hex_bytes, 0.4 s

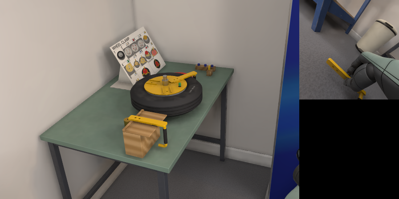R -86 1579 888, -10 100 2, -97 -10 21, 2, tips 20 44 149, 26 65 150, 10 64 149, -14 52 68. Base. Camera 1647, -4 47 88, 100 8 0

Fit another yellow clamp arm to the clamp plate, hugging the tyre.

80A7F56D670E792861FFF800800800800800800800800800800800800800800800
